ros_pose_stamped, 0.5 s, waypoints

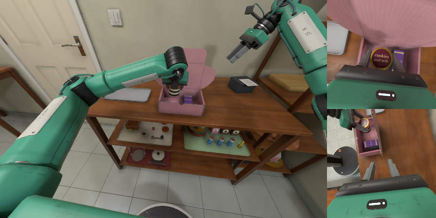R 721 -227 250, 1 55 -83, 100 -1 0, 40. L 656 25 115, 60 0 -80, 0 -100 0, 58. Base. Head 8 40. Camera 140 11 399, 76 11 -65, 14 -99 0
right_pose: {position: {x: 0.7208, y: -0.2269, z: 0.2500}, orientation: {x: -0.681, y: -0.673, z: -0.205, w: 0.201}}
right_gripper: {position: 0.0397}
left_pose: {position: {x: 0.6562, y: 0.0247, z: 0.1153}, orientation: {x: -0.948, y: -0.001, z: -0.317, w: 0.001}}
left_gripper: {position: 0.0585}
base: {forward: 0.0000, left: 0.0000, turn_left: 0.000}
head: {pan: 0.141, tilt: 0.699}

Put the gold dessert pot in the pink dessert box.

right_pose: {position: {x: 0.7209, y: -0.1834, z: 0.1947}, orientation: {x: -0.681, y: -0.674, z: -0.205, w: 0.201}}
left_pose: {position: {x: 0.6609, y: 0.0300, z: 0.0543}, orientation: {x: -0.948, y: -0.002, z: -0.317, w: 0.001}}
left_gripper: {position: 0.0514}
head: {pan: 0.142, tilt: 0.700}
